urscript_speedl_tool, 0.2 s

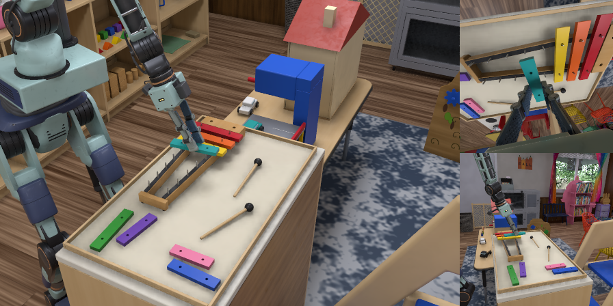R -96 770 1142, 39 91 -14, 34 -1 94, 27. Camera 888, 0 58 81, 100 0 0

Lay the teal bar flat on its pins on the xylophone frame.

speedl(in_tool([0.112, -0.029, 0.016, 0.20, 0.00, 0.41]), a=5)
rq_move(222)
